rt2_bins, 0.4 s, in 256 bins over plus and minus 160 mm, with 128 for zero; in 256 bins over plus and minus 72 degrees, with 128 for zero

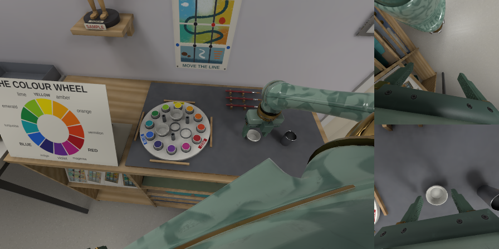R 280 -438 865, 0 1 -100, -47 -88 -1, 70. L 223 275 705, 10 -2 -99, -16 99 -4, 110. Base. Head -30 55. Camera 107 -36 1428, 50 -29 -82, -50 -87 0

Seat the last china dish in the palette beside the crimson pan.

0 128 128 119 128 128 128 94 128 128 128 128 128 128 0 128 128 128 128 128
